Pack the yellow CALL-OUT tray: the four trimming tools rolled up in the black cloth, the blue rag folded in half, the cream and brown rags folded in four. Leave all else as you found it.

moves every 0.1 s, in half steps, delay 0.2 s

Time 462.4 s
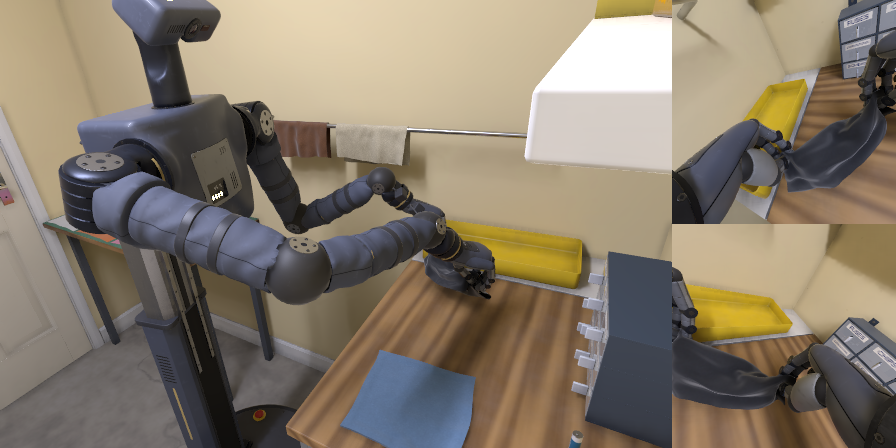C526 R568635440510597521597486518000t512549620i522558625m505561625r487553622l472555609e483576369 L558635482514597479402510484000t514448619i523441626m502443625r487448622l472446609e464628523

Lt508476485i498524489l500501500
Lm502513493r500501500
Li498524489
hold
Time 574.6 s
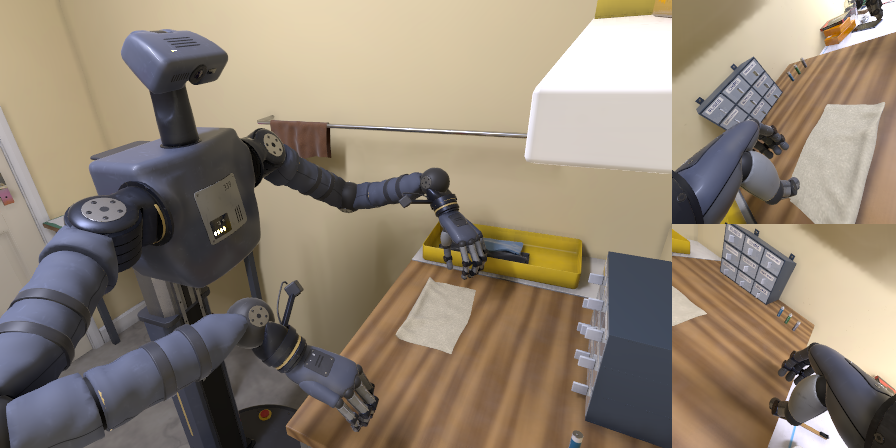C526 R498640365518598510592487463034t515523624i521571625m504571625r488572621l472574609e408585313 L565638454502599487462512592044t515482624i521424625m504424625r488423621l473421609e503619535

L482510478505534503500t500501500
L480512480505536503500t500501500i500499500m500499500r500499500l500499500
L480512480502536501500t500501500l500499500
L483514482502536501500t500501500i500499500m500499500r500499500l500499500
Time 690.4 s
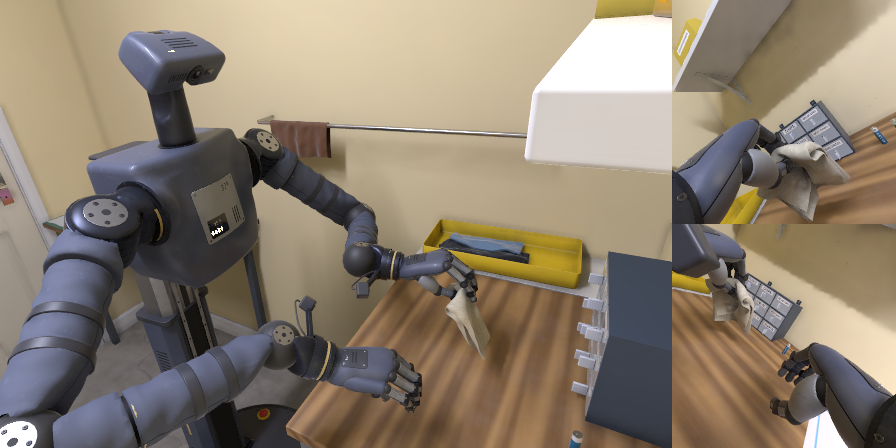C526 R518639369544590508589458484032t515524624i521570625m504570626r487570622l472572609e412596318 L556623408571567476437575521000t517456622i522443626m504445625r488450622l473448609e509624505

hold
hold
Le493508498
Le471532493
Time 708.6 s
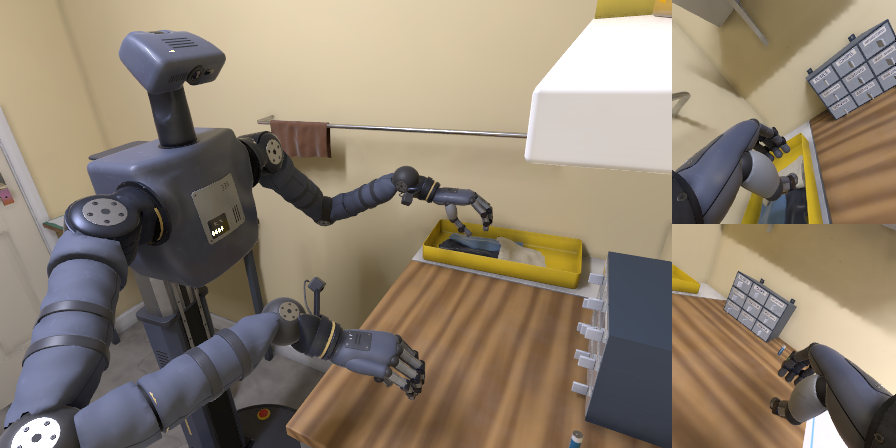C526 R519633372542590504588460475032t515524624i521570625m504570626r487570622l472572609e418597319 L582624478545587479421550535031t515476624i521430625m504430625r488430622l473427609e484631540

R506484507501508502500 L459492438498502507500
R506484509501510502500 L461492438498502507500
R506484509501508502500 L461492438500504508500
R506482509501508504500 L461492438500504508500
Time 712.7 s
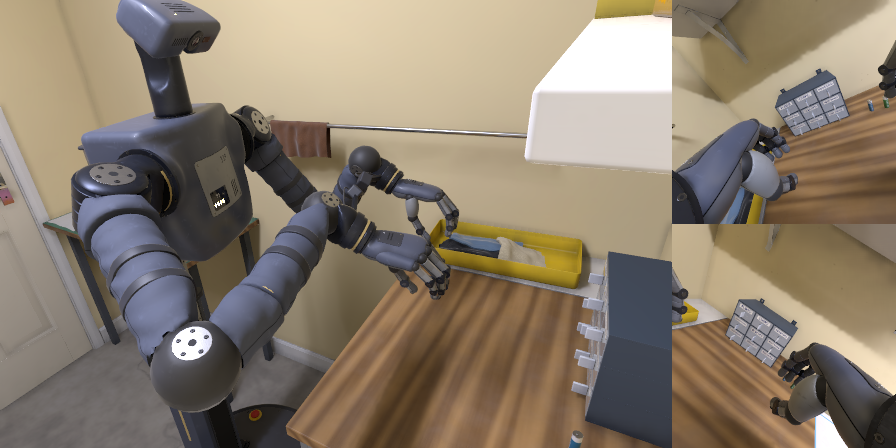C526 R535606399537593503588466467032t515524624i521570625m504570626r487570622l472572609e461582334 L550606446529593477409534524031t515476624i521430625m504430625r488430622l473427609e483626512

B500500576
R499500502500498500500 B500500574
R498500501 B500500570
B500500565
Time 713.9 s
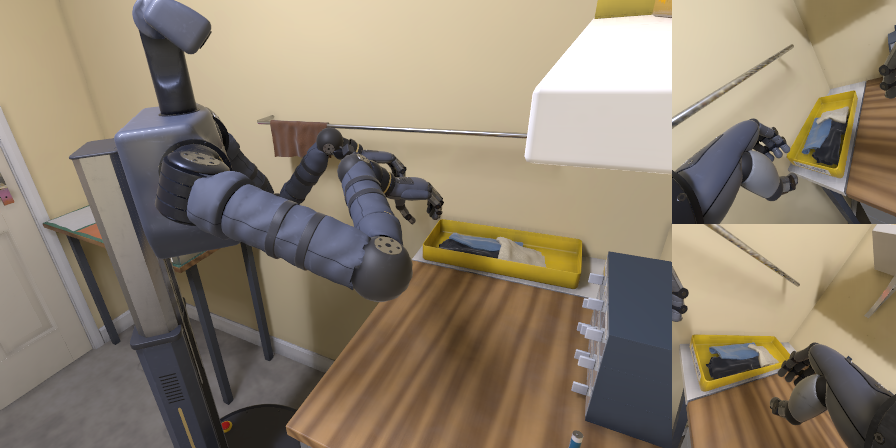C526 R546606468531593520593466515032t515524624i521570625m504570626r487570622l472572609e513582374 L535606516536593494409534476031t515476624i521430625m504430625r488430622l473427609e445626540

R497500505 L497500505 B493500534
B491500544
B490500553
R499498502 L498498501500498500500 B488499560
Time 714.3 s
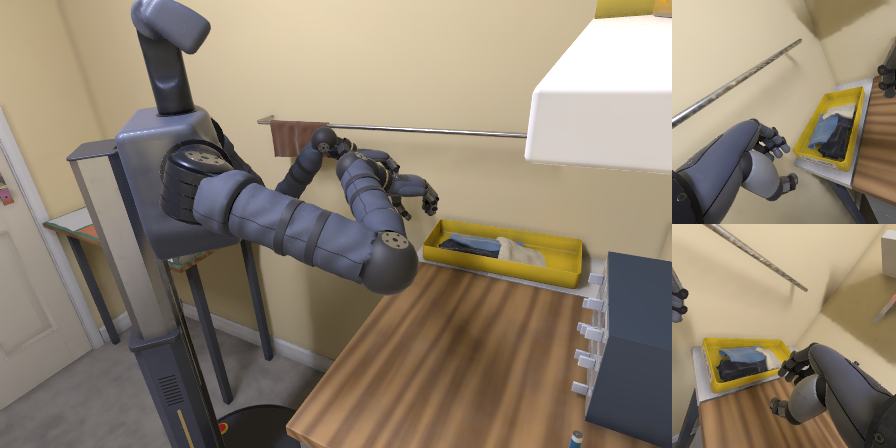C526 R543606475529593522592466520032t515524624i521570625m504570626r487570622l472572609e516582380 L530606523536593496410534471031t515476624i521430625m504430625r488430622l473427609e438626542

B487499566
L498498501 B486499571
B485499575
B485499578
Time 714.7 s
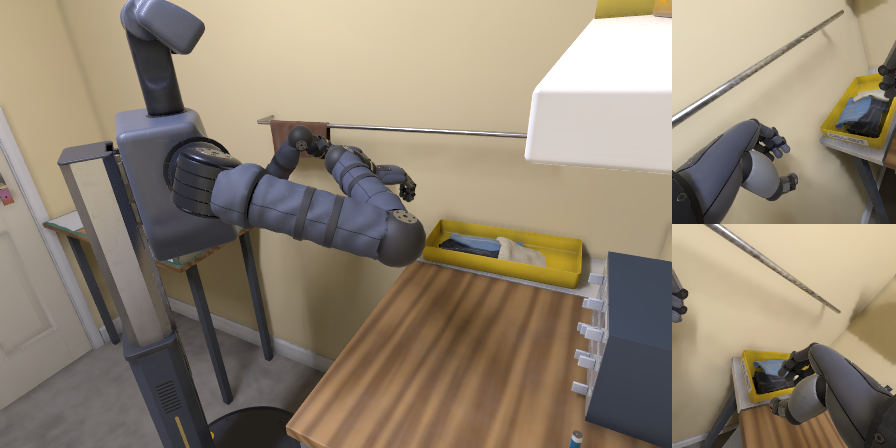C526 R532606498525593527587466536032t515524624i521570625m504570626r487570622l472572609e522582399 L510606542536593503417534455031t515476624i521430625m504430625r488430622l473427609e417626544

B485499578
R498500499500498500500 B484499577
R499500498 B485499575
B486499571
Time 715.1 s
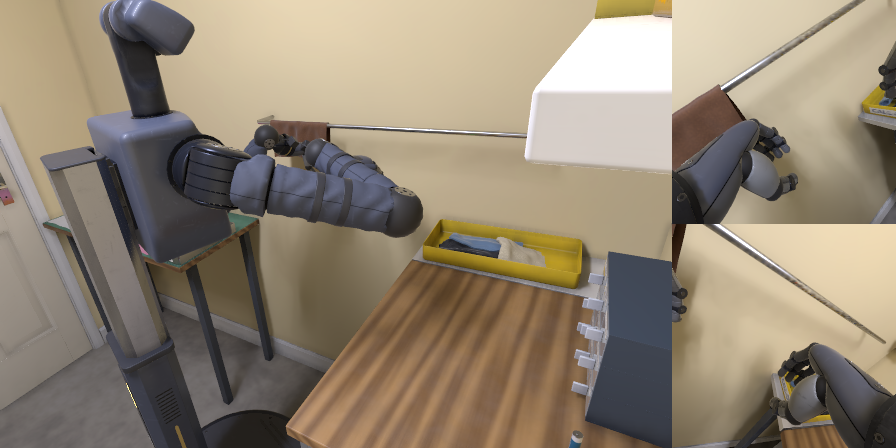C526 R512605523518593532576466556032t515524624i521570625m504570626r487570622l472572609e526582425 L480605561535593511430534437031t515476624i521430625m504430625r488430622l473427609e390626541

B487499565
B488499558
B490499550
B492499541
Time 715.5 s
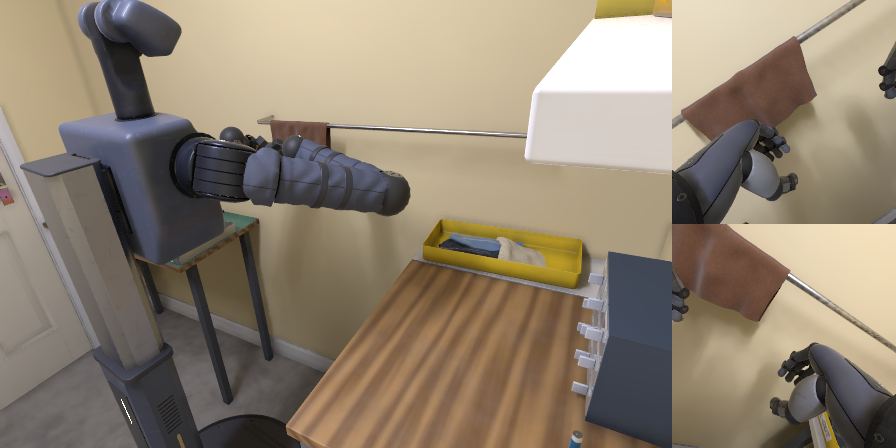C526 R488605542511593535561466571032t515524624i521570625m504570626r487570622l472572609e523582449 L449605572531593519446534423031t515476624i521430625m504430625r488430622l473427609e365626533

L504500499 B494500531
R504500499 B496500520
L504500499 B498500510
R504500499500502500500 L504500499
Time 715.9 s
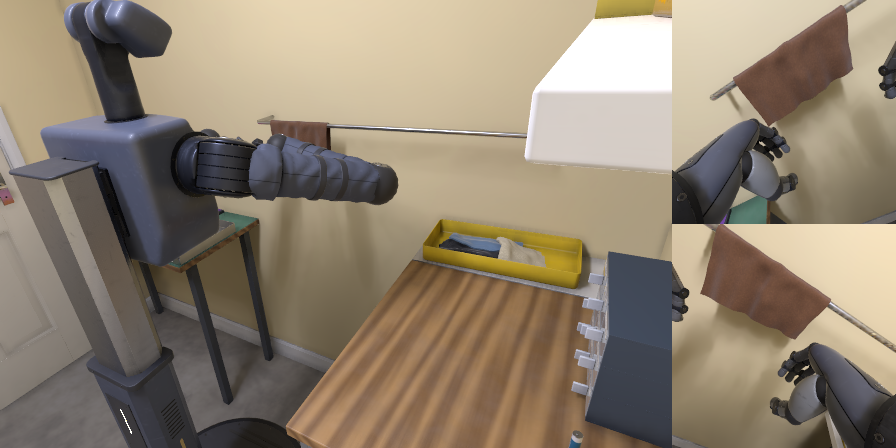C526 R472605550506593536552466579032t515524624i521570625m504570626r487570622l472572609e520582462 L430605575529593523456534417031t515476624i521430625m504430625r488430622l473427609e352626525

hold
hold
L500500500500502500500
hold
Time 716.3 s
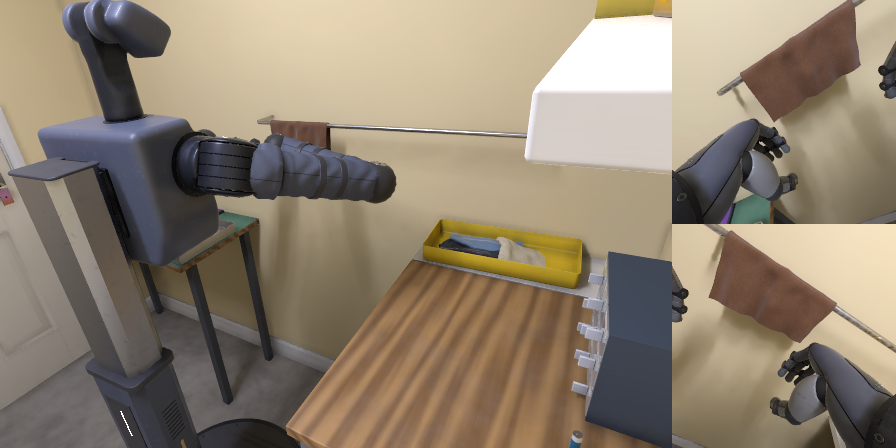C526 R471605551506593536551466579032t515524624i521570625m504570626r487570622l472572609e519582464 L428605575528593523458534416031t515476624i521430625m504430625r488430622l473427609e350626524

R499500498
hold
hold
hold
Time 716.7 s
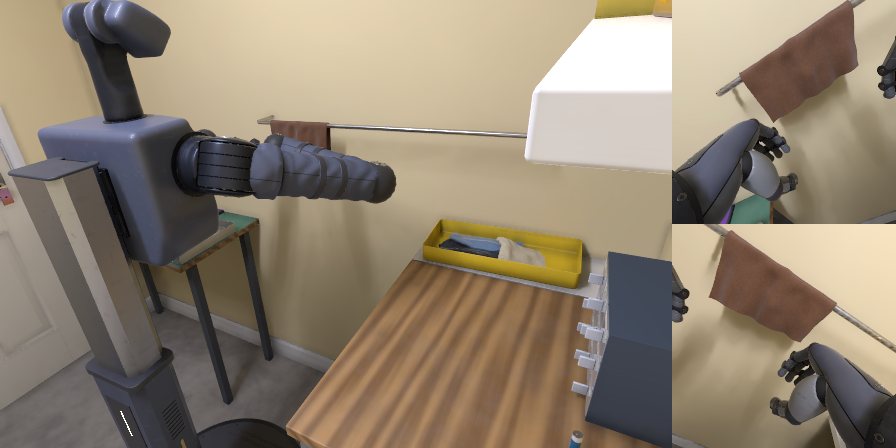C526 R471605551506593536551466579032t515524624i521570625m504570626r487570622l472572609e519582464 L428605575528593523457534416031t515476624i521430625m504430625r488430622l473427609e350626524

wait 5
R500496500 L500496500
R502474499498500501500 L502476499502500499500
R504450501 L504454499503500497500
R504440501497500503500 L506446498503500497500
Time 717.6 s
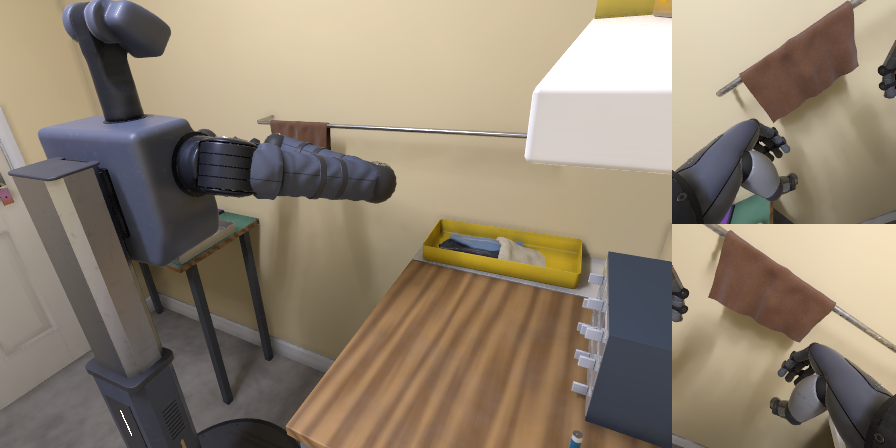C526 R471605551506593536551467579032t515524624i521570625m504570626r487570622l472572609e519582464 L428605575528593523457534416031t515476624i521430625m504430625r488430622l473427609e350625524

R505438503 L506446500504500499500
R505440505498500501500e504464514 L507446502504498499500e516468539
R506442507496500501500 L507446504503498497500e506460548
R506440507497500503500 L508448506503500497500e511462541
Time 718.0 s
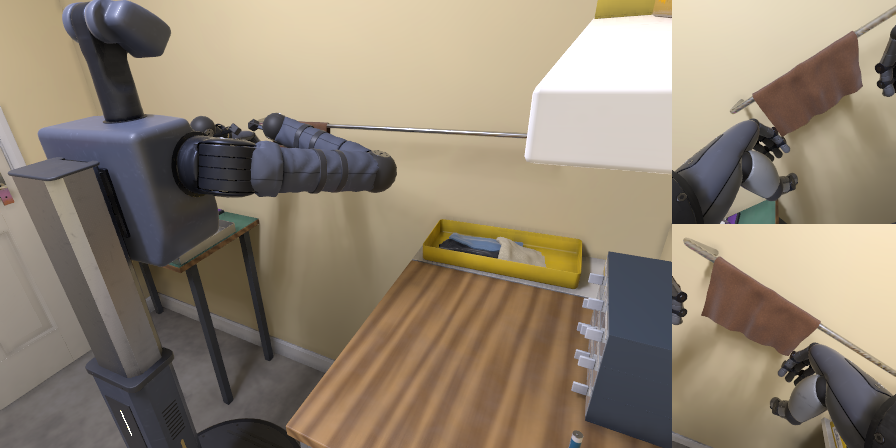C526 R472592551504594534552469580032t515524624i521570625m504570626r487570622l472572609e520576467 L430593575530592526458537417031t515476624i521430625m504430625r488430622l473427609e356621529

R506440507497500503500 L508448506504500499500
R506436509494498502500 L508444506502500499500e523460533
R509430512490498503500 L510442506e512446545
R508428514491498504500 L509440510498500501500e515442543
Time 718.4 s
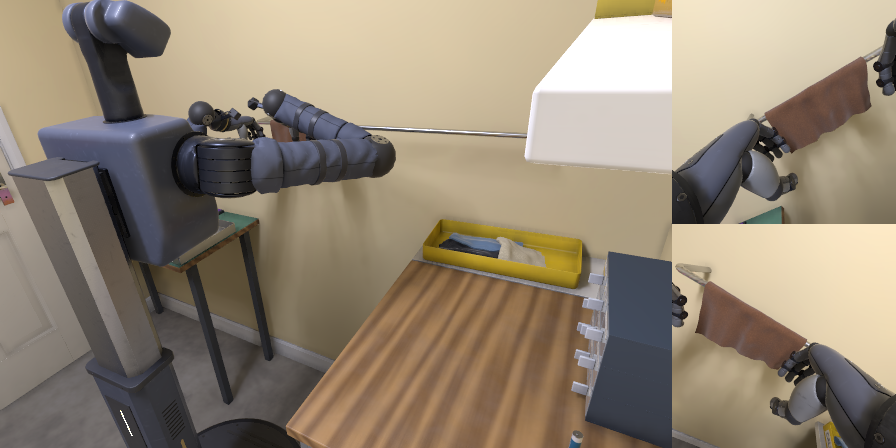C526 R473578553503595531552472581032t515524624i521570625m504570626r487570622l472572609e520568470 L431581576531591528459540418031t515476624i521430625m504430625r488430622l473427609e359613538

R509432518491498504500 L508438514e526448535
R511446520490500503500 L510442516498502501500e521444534
R514460521492500502500 L513450517498502501500e507442533
R518478528491498504500 L514466523499500502500e504456524
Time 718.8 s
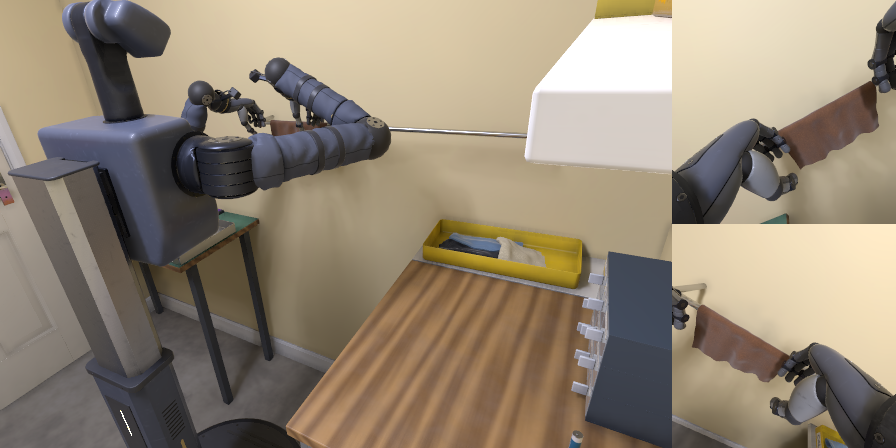C526 R475563556500597524551480583032t515524624i521570625m504570626r487570622l472572609e518559475 L434568579531591527458539418031t515476624i521430625m504430625r488430622l473427609e363602547

R522490536489498507500 L515480527
R526498545487498507500 L521488534
R532500552487498507500 L526492543501500502500
R536500559487498507500 L530496550
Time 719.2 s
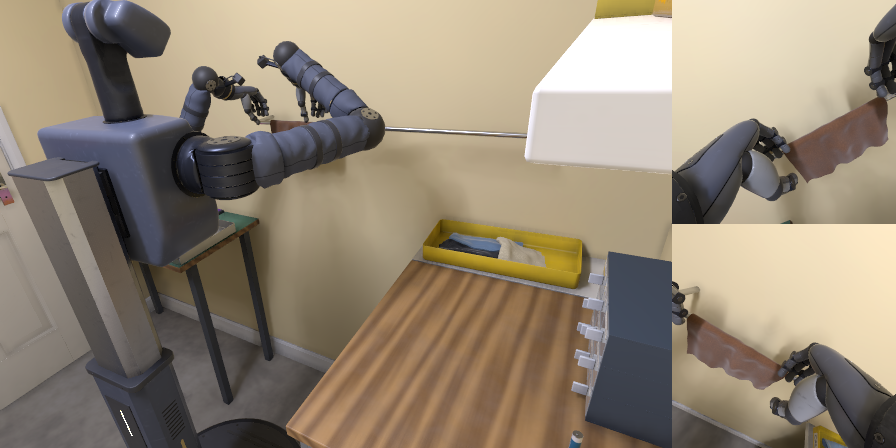C526 R479559562495599516551489585032t515524624i521570625m504570626r487570622l472572609e515554479 L437561584529592526457537417031t515476624i521430625m504430625r488430622l473427609e365592552

R536500559487500505500 L530498550502500501500
R522500538492500502500 L518498530
L504498509
R499498498502500499500
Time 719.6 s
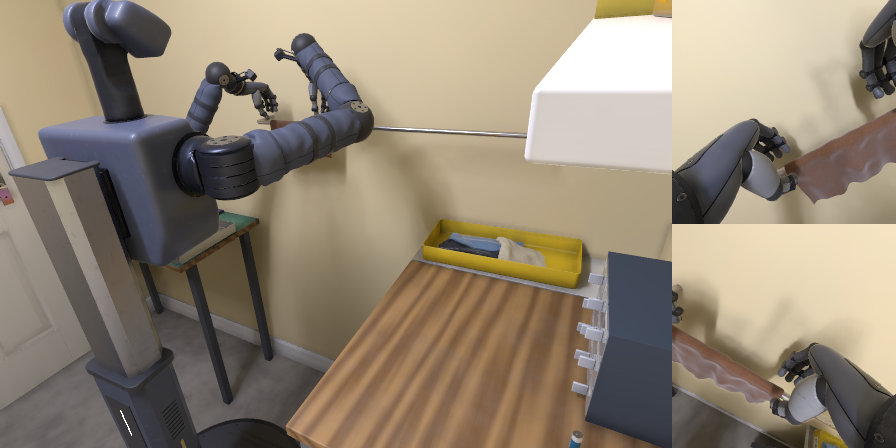C526 R487559574490599505551500586032t515524624i521570625m504570626r487570622l472572609e509551485 L443560595528592527457537418031t515476624i521430625m504430625r488429622l473427609e368588553

R499498496
hold
hold
R501502504 L499502504
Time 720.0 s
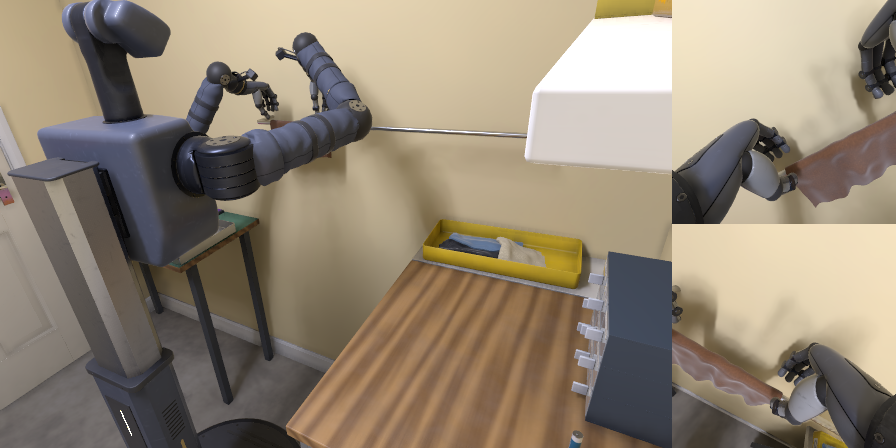C526 R487559574490599506550500587032t515524624i521570625m504570626r487570622l472572609e508551486 L443560595528592527457537418031t515476624i521430625m504430625r488429622l473427609e369587553

hold
L500500500
hold
hold
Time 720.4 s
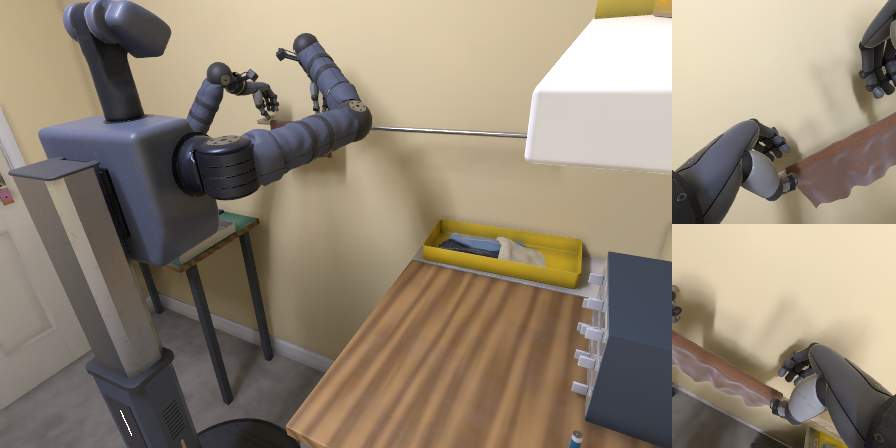C526 R487560575490599506550500586032t515524624i521570625m504570626r487570622l472572609e508551486 L443560595528592527457537418031t515476624i521430625m504430625r488429622l473427609e369587553

hold
R501510502 L501510504
R498518501 L504518507
R500522500 L504520509
R500522500 L504520507
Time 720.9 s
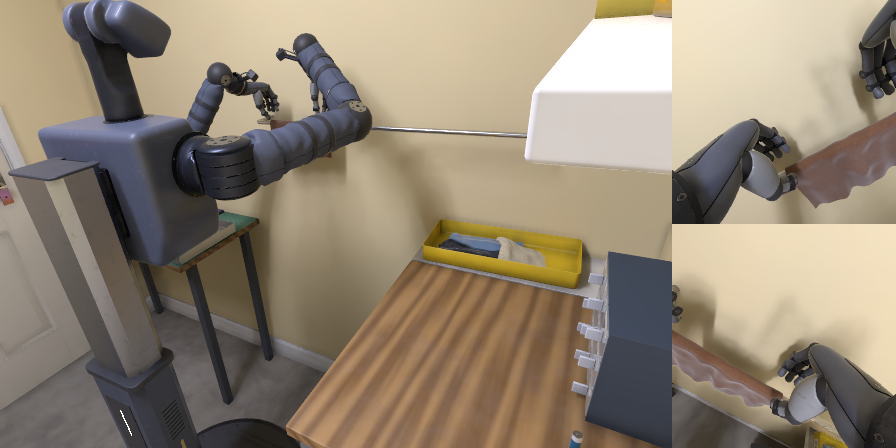C526 R487560575490599506550500586032t515524624i521570625m504570626r487570622l472572609e508552486 L443561595528592527457537418031t515476624i521430625m504430625r488429622l473427609e368588553

R500522500 L506520507
R500522500 L504520507
R500522500 L504522507
R500522500 L504522507
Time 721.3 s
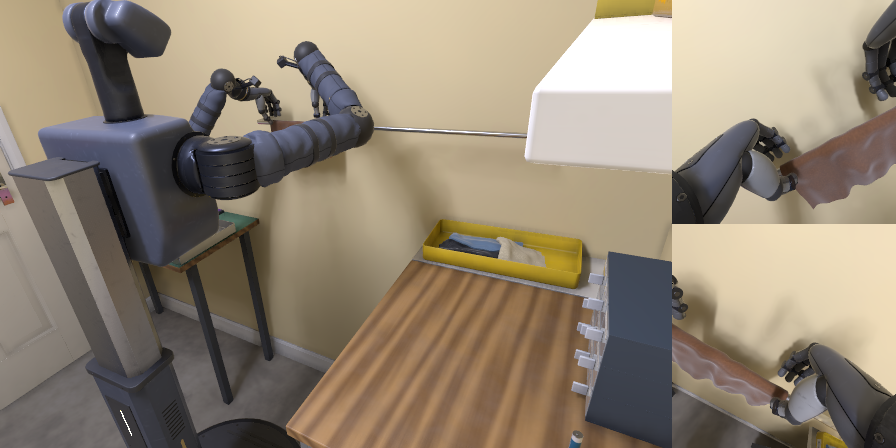C526 R487565575490599506550500586032t515524624i521570625m504570626r487570622l472572609e509555486 L444566597528592527457537418031t515476624i521430625m504430625r488429622l473427609e368590552

R500522500e505508495 L504520507
R499520498e505506495 L503518505
R499512498e503502497 L503512503
hold
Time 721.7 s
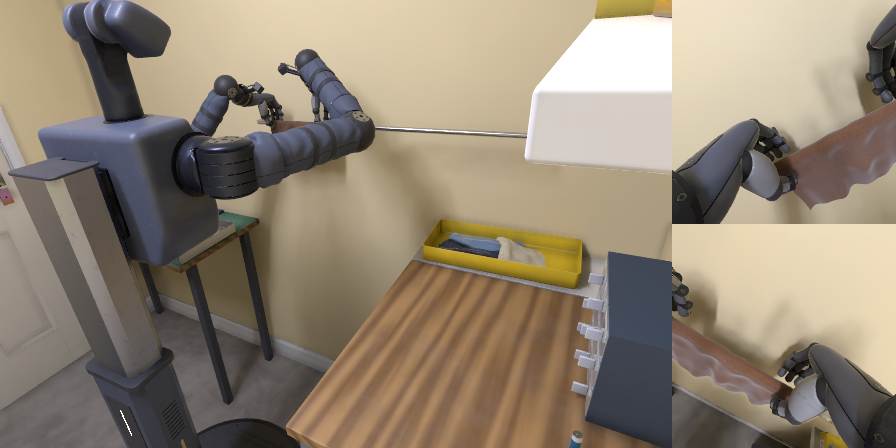C526 R487570575490599506550500586032t515524624i521570625m504570626r487570622l472572609e510557485 L445570599528592527457537418031t515476624i521430625m504430625r488429622l473427609e367593551

hold
hold
hold
hold
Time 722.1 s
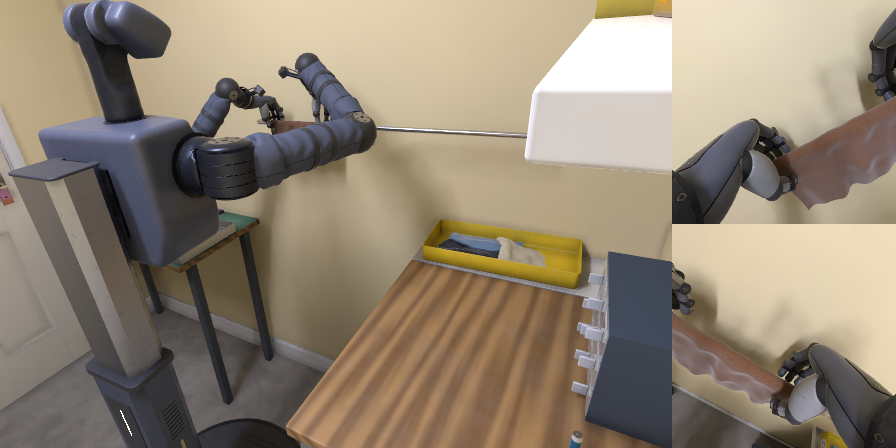C526 R487572575490599506550500586032t515524624i521570625m504570626r487570622l472572609e511558484 L446572600528592527457537418031t515476624i521430625m504430625r488429622l473427609e367594551

R499498498 L499500498
L499498496
R499498498
hold
L500500500
hold
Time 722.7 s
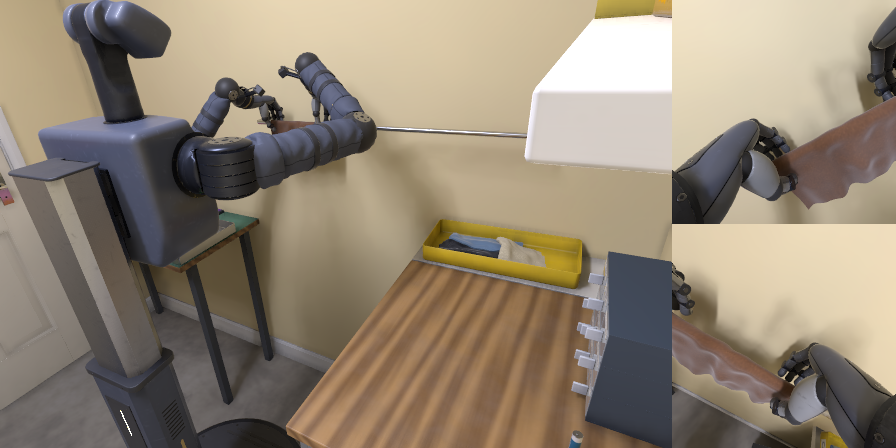C526 R487571575490599506550500586032t515524624i521570625m504570626r487570622l472572609e511557484 L446572599528592527457537418031t515476624i521430625m504430625r488429622l473427609e367594551

Rt500503500i500499500m500499500r500498500l500498500 Lt501498500i500501500r500502500l500503500
Rt501507498i499497499m500498499 Lt501493499i500503500m500501500
Rt500502500i500499500m500499500 Lt500498500i500501500m500500501r500502500
Rt500506499i500497500m500498500 Lt500494499i500503500m500502500r500505500l500504500
Rt500501501i500497501m500496500r500497500l500497500 Lt500502500i500501500m500502500r500504500
Rt500499500i500501500m500499500 Lt500497499i500502499r500504500l500504500
